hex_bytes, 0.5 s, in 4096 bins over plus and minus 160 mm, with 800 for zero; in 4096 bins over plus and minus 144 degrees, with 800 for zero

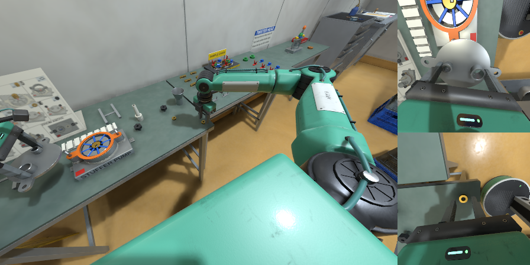R 27 490 503, 0 100 1, 67 0 -74, 38. L -526 374 201, 0 100 1, 38 1 -93, 101. Base. Camera 521, 0 77 64, 100 0 0

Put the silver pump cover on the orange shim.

800800800800800800A7BA077097C68008029192CA800800800
